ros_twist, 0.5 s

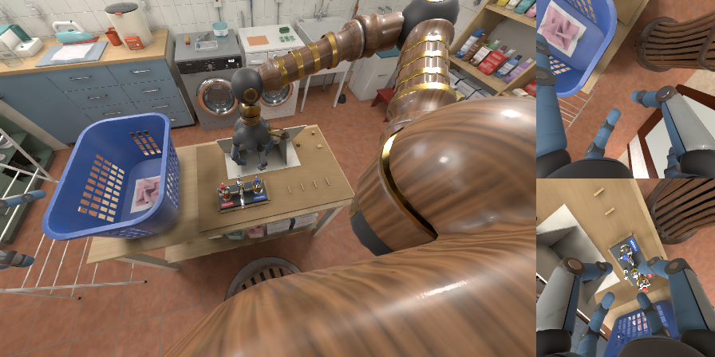R 499 -188 1111, 0 0 -100, 0 100 0, 70, tips 0 -45 179, 45 0 179, 0 45 179, -44 0 179. L 383 414 1251, -2 -15 -99, -40 -90 15, 33, tips 0 27 179, 146 0 158, 0 -27 179, -146 0 157. Base. Head -28 58. Camera 95 -31 1654, 46 -25 -85, -47 -88 0

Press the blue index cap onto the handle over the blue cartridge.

finished: true
